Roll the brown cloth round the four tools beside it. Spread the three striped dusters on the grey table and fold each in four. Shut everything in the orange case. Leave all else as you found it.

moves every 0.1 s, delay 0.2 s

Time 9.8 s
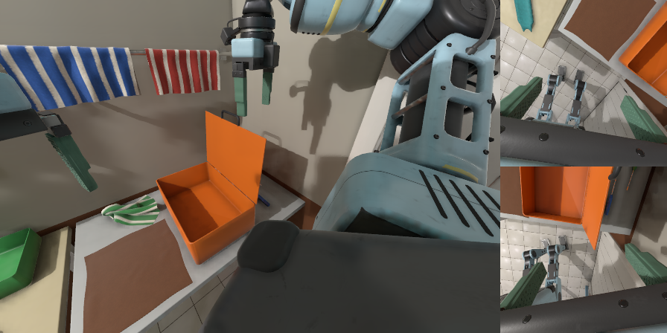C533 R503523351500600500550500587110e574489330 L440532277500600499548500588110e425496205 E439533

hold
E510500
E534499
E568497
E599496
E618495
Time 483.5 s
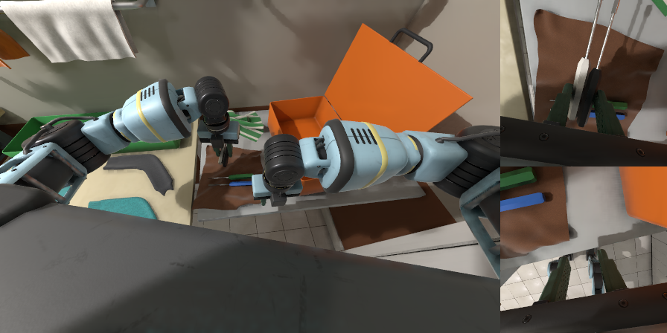C557 R517614293500600500600500508039e593551287 L479611336501600500600499500031e409565305 E509557

R505500497 L505501495500482500500
R504500498 L505501495500482500500
R504500498 L505500495500482500500
R504500498 L505501495499482500500
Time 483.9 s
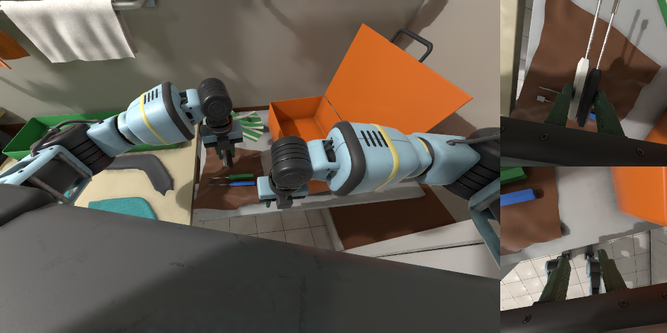C557 R520614292500600500600500509039e596551285 L481611334501600500596499527031e410567305 E509557

R504500498 L505501494499482500500
R504500499 L506501494500482500500e503502500
R504500499 L506501495500483500500
R504500498 L505501495500482500500
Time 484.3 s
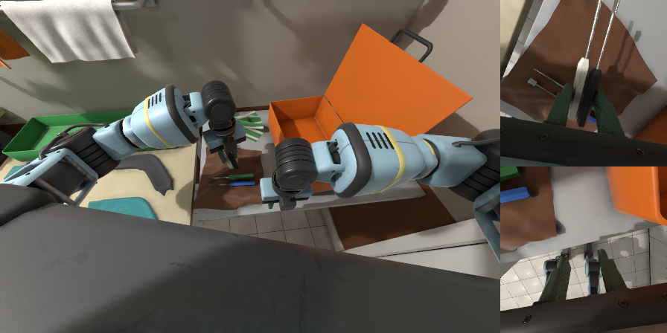C557 R521614291500600500600500508039e597551285 L483612331501600500585500552031e412569304 E509557

R504501498 L504501494500482500500
R503500498 L505500495500483500500
R503500498 L506501494500482500500e503499502
R503500499 L506502494500482500500e501494504
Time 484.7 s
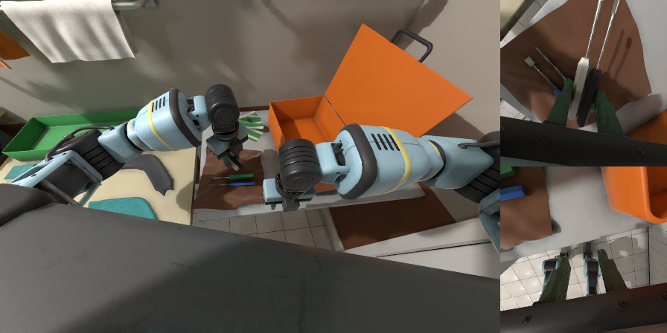C557 R523614290500600500600500508039e599551284 L485612329501600500568500573031e414571304 E509557

R503500500 L505503494500482500500e502498502
L505504494500482500500e504504499
L506505494500482500500e505507498
L506506494500482500500e505507498
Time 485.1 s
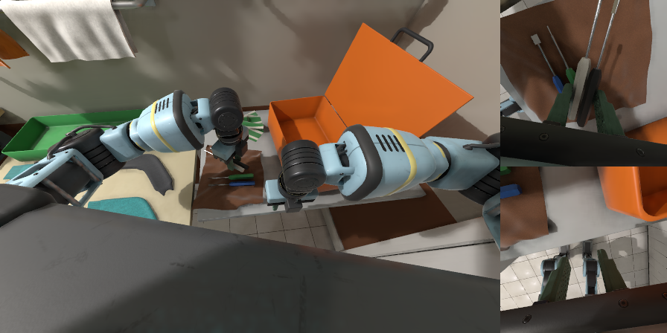C557 R524613290500600500600500509039e600551283 L487613326500600500546500589031e415570305 E509557

L506506493499482500500
L506506493500483500500
R500500499 L506506494500483500500
L506506494500483500500
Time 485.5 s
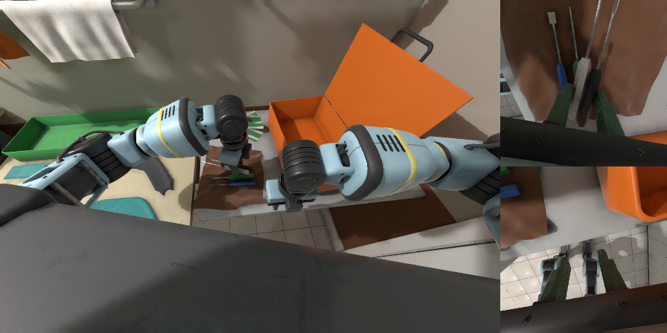C557 R524614290500600500600500509039e600551283 L490615324500600500521500598031e417574304 E509557

L506505494500484500500
L505503495500489500500e509519491
L503502497500493500500e511526486
L501502498500496500500
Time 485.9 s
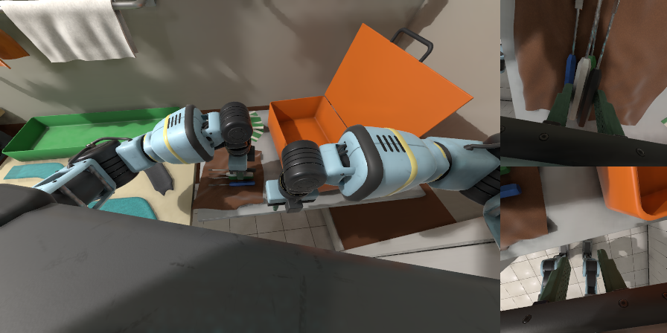C557 R524614290500600500600500508039e600551283 L493618321500600500497500600031e421579301 E509557

hold
hold
hold
hold
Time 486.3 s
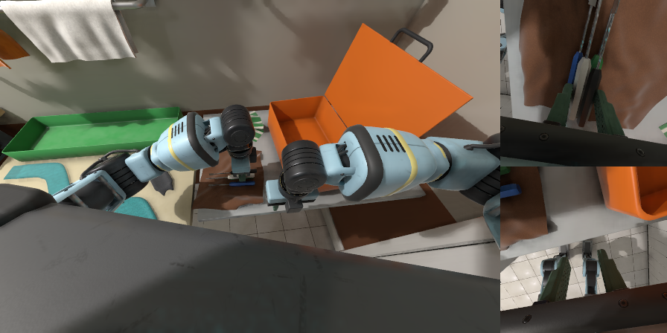C557 R524614290500600500600500508039e600551283 L493618320500600500492500600031e422583299 E509557

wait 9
L500501499
L500503498
L499505497500501500500
L499507496
L500507497
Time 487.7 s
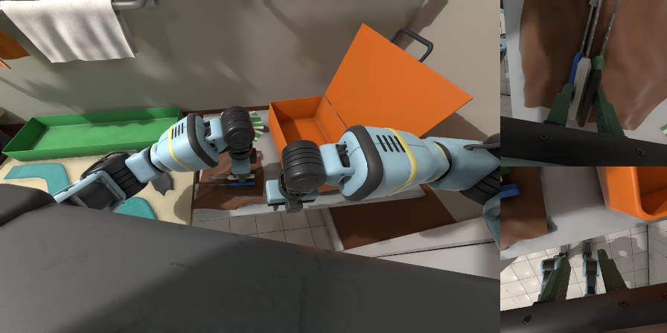C557 R524614290500600500600500508039e600551283 L493619320500600500493500600031e422584299 E509557

L500506498
L500504499
L500503499
hold
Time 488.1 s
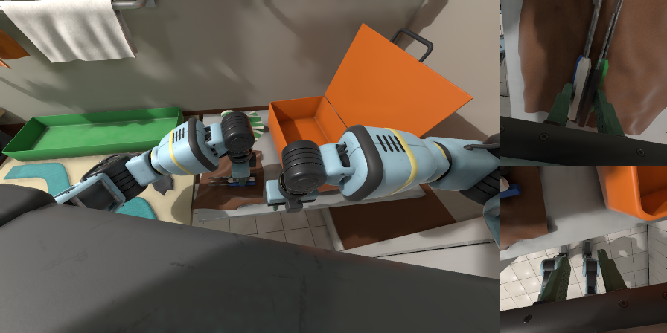C557 R524614290500600500600500508039e600551283 L493622319500600500493500600031e421585298 E509557

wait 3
L500501500
L500502500
L499503500
hold
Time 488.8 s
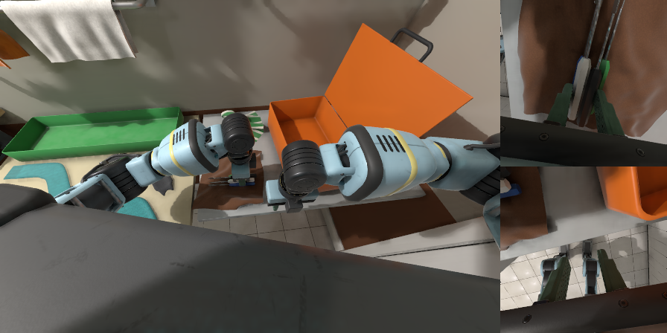C557 R524614290500600500600500508039e600551283 L493623318500600500493500600031e421586297 E509557

L500502500
L500502500
L500503500
L500500500
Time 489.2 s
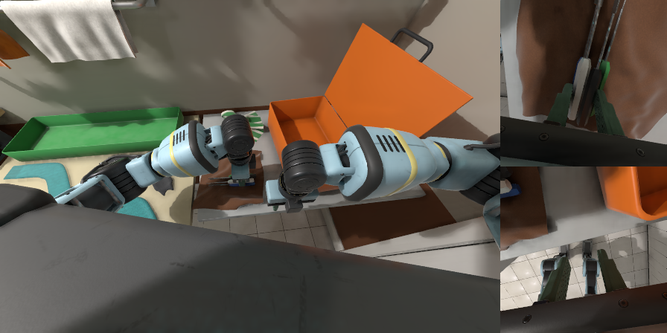C557 R524614290500600500600500508039e600551283 L493624319500600500493500600031e421586297 E509557

hold
hold
hold
hold
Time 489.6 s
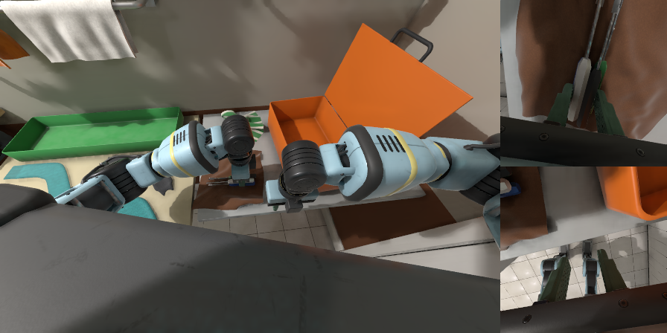C557 R524614290500600500600500508039e600551283 L493624318500600500493500600031e421586297 E509557

hold
hold
hold
hold
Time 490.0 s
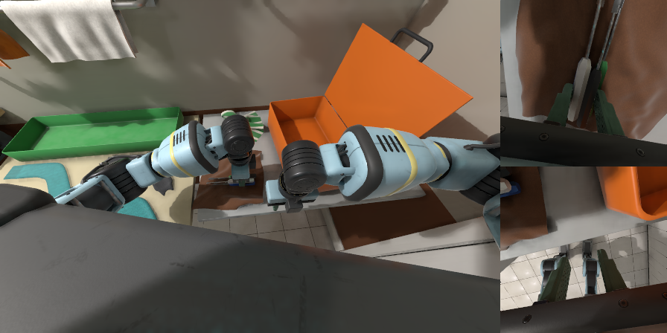C557 R524614290500600500600500508039e600551283 L493624319500600500493500600031e421586297 E509557

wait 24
L500499501
hold
L500499502
L500500502
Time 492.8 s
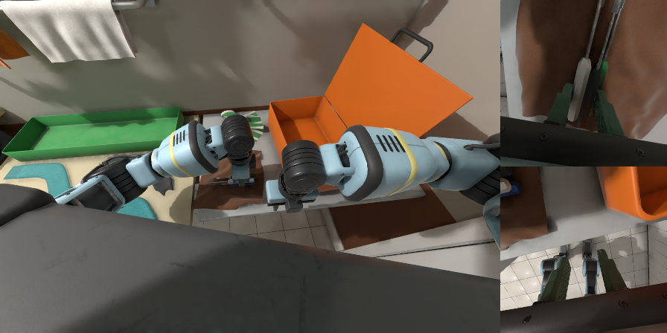C557 R524614290500600500600500508039e600551283 L493623319500600500493500600031e421586297 E509557

hold
L500501501
hold
hold
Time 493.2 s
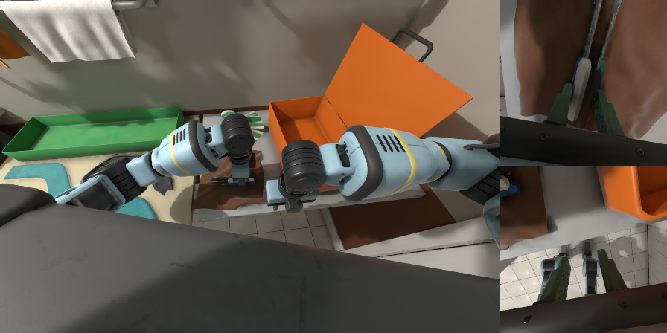C557 R524614290500600500600500508039e600551283 L493624319500600500493500600031e421586297 E509557

hold
L500500499500500500510
L500500500500500500507
L500500500
hold
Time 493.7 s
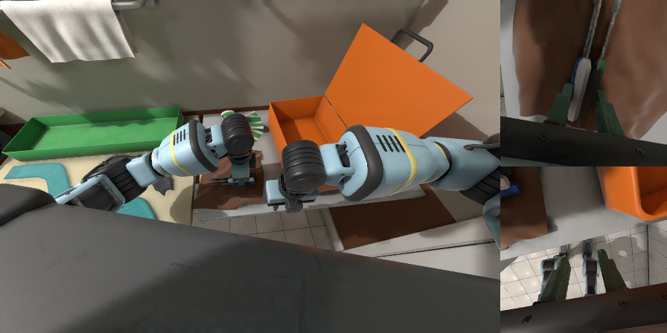C557 R524614290500600500600500508039e600551283 L493624319500600500493500600041e421586297 E509557

hold
hold
hold
hold
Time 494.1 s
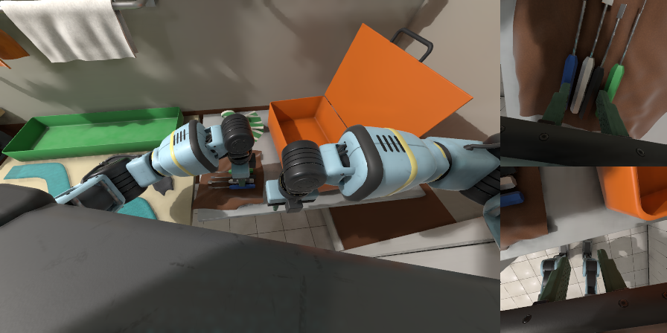C557 R524614290500600500600500508039e600551283 L493624319500600500493500600038e421586297 E509557

hold
hold
hold
hold
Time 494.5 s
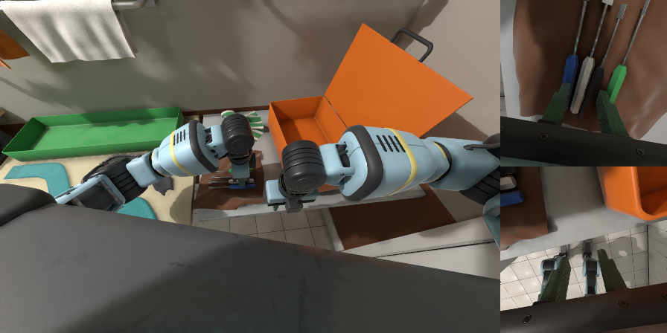C557 R524614290500600500600500508039e600551283 L493624319500600500493500600038e421586297 E509557

L500498500
L500497500
L500495500
L500494500
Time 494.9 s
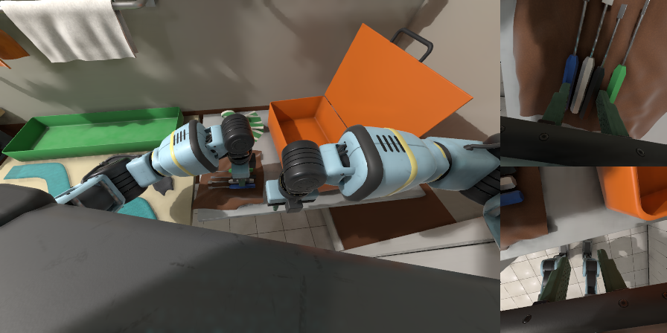C557 R524614290500600500600500508039e600551283 L493623319500600500493500600038e421586297 E509557

L499492500
L499491500500500500503
L498488499
L498486499
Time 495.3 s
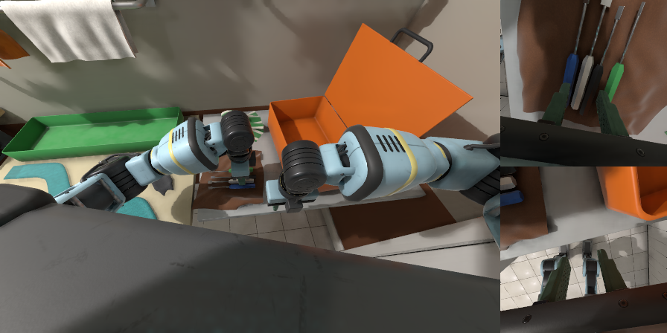C557 R524614290500600500600500508039e600551283 L492620319500600500493500600038e421585298 E509557

L498487500
L498490500
Le502501500
hold
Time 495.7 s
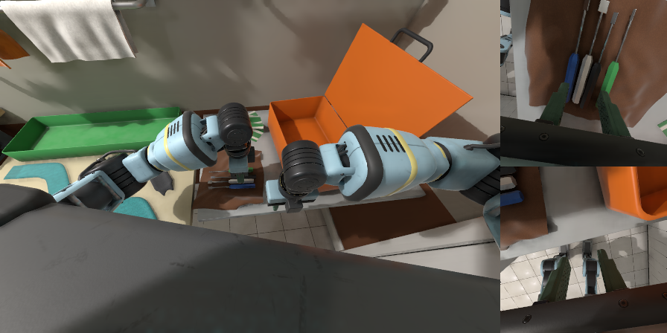C557 R524614290500600500600500508039e600551283 L492615319501600500493500600041e421583299 E509557

hold
hold
L501502497
L501504493499501500496e503509494
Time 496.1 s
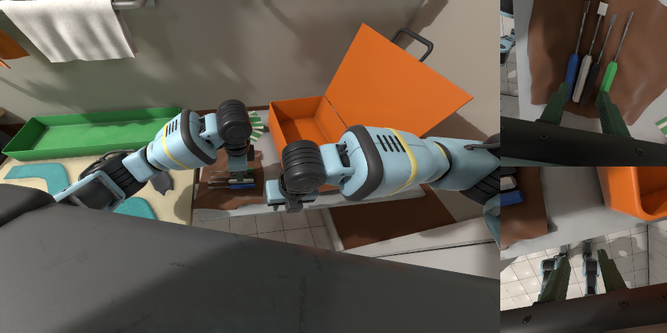C557 R524614290500600500600500508039e600551283 L491614319500600500493500600041e422584299 E509557

L502507488e505515490
L502509485500501500497e505517488
L502510485e504515488
L502510487e503513489
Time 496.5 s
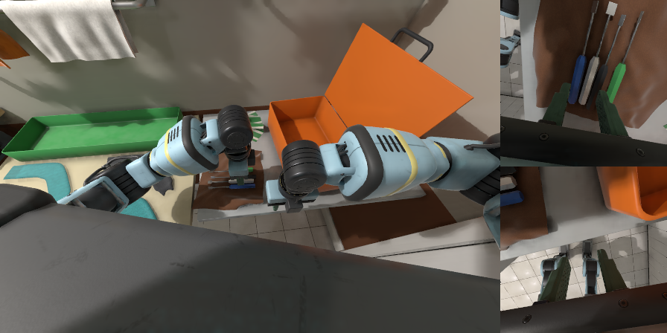C557 R524614290500600500600500508039e600551283 L492617315500600500494500600034e423589295 E509557

L501511492500500501500
L500511497
L500508499
L500506500
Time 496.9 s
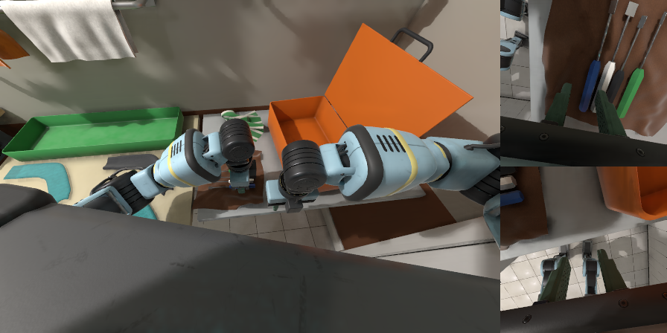C557 R524614290500600500600500508039e600551283 L493621311500600500494500600034e424593292 E509557

L500503500
hold
hold
L500501500
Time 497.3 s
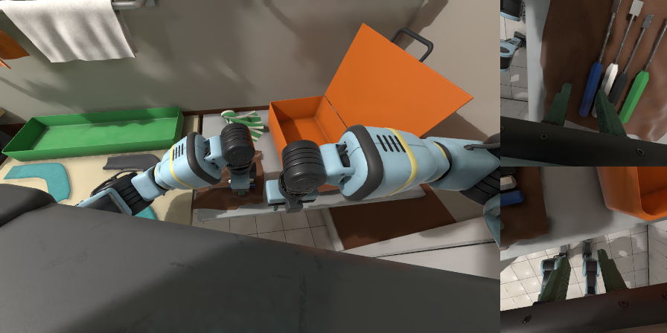C557 R524614290500600500600500508039e600551283 L493623311500600500494500600034e424593291 E509557

L500502500
L500503499
L500504499500501499500
L500505499
L499505500
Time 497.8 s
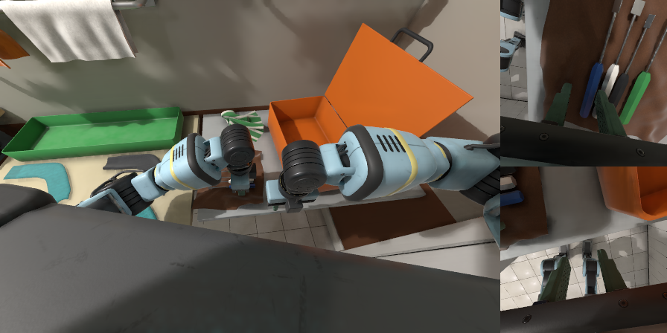C557 R524614290500600500600500508039e600551283 L493624310500600500495500600034e423594291 E509557

L500504500
L500504500
L500504500
L500504501
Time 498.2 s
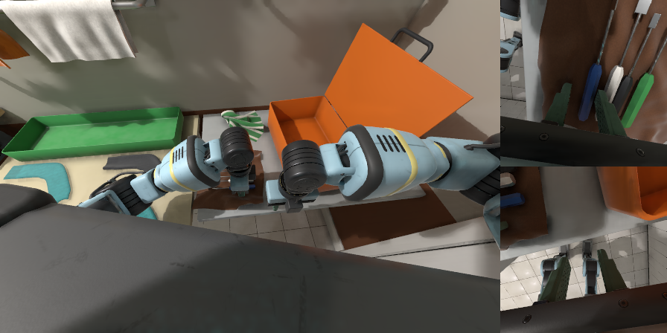C557 R524614290500600500600500508039e600551283 L493626310501600500495500600034e423594290 E509557

L500503502
L500501502
L499500503
L499500503
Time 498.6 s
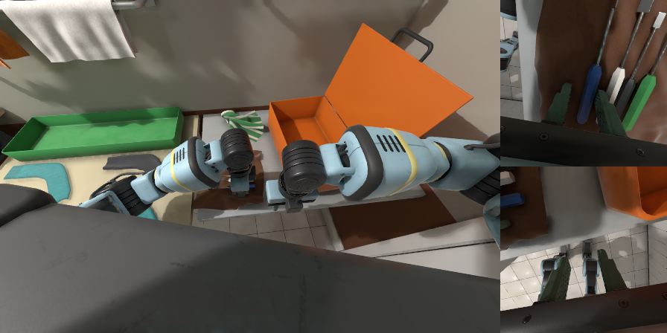C557 R524614290500600500600500508039e600551283 L493627311501600500495500600034e422594290 E509557

L500500503
L500500503
hold
hold
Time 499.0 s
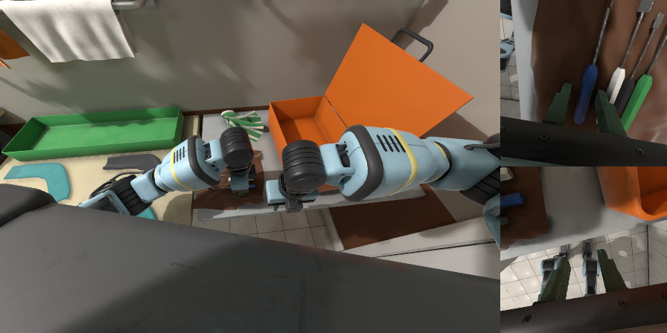C557 R524614290500600500600500508039e600551283 L492627312501600500495500600034e422594290 E509557

hold
L499500502
L499500503501499501500
hold
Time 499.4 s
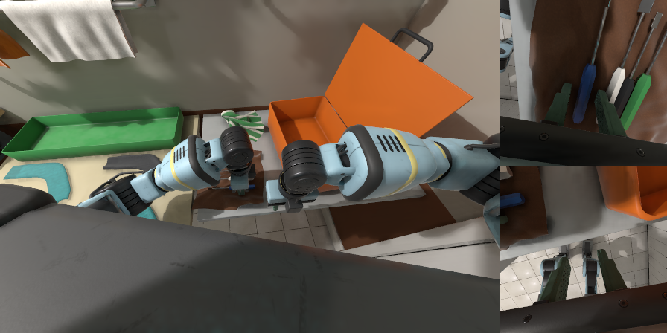C557 R524614290500600500600500508039e600551283 L492627313501600500495500600034e422594290 E509557

hold
hold
L500500500500501500466
hold
L500500500500500500500
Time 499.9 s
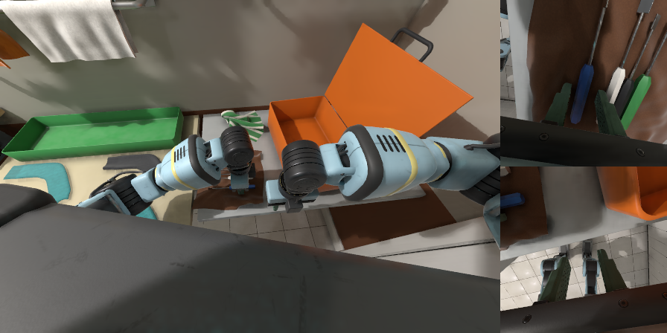C557 R524614290500600500600500508039e600551283 L492627313500600501494499600034e423594290 E509557

hold
hold
hold
hold
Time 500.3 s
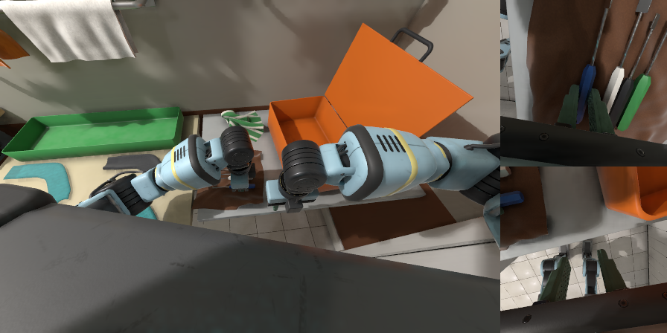C557 R524614290500600500600500508039e600551283 L492627313500600501495499600015e423594290 E509557

hold
L500498500
L500495500
L500491500
L500489500
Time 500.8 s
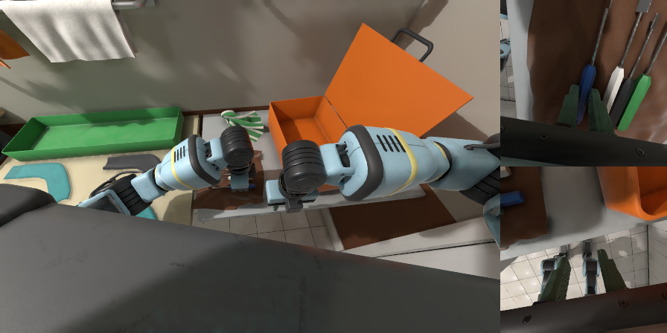C557 R524614290500600500600500508039e600551283 L492626313500600500495499600015e423594291 E509557

L501489501
L500490504499500499500
L499493509
L498497514
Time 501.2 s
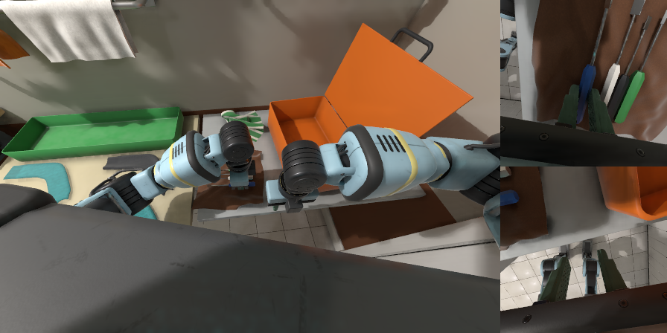C557 R524614290500600500600500508039e600551283 L492622313500600500495500600015e424592292 E509557

L499498517
L499498517500499500500
L499499514
L498500509e499494504
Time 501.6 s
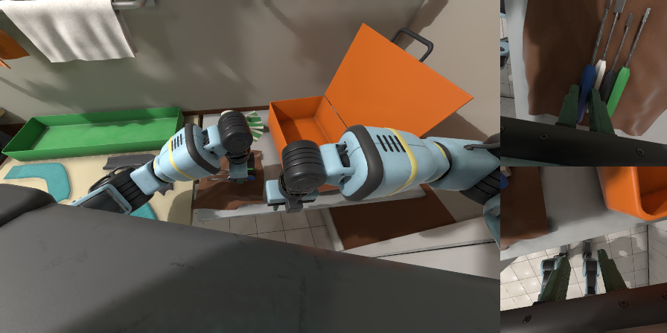C557 R524614290500600500600500508039e600551283 L492620320501600500495500600015e424590294 E509557

L499500505
L500500502501500500500
hold
hold
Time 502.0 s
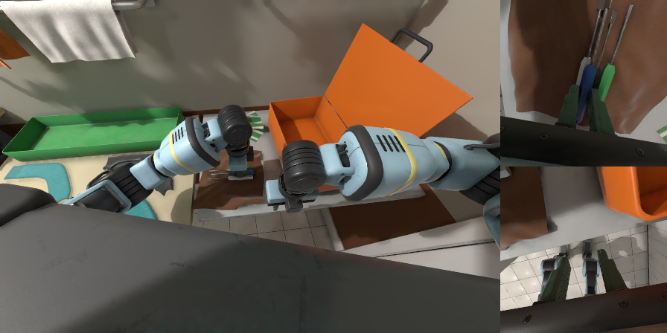C557 R524614290500600500600500508039e600551283 L491621323500600500494500600015e424589295 E509557

hold
L499501500
L499502501
L499503501
L499503501
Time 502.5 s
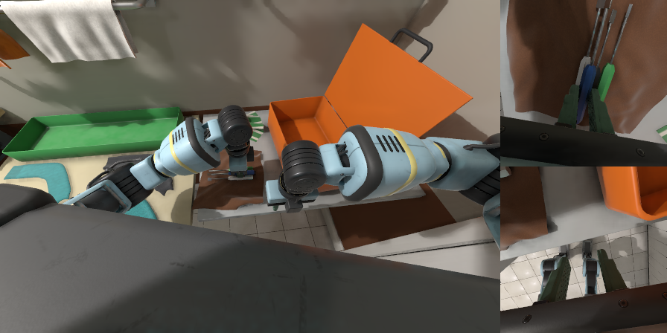C557 R524614290500600500600500508039e600551283 L491621323500600500494500600015e424589295 E509557

L499503501
L500503501
L500503500499500501500
L500503500
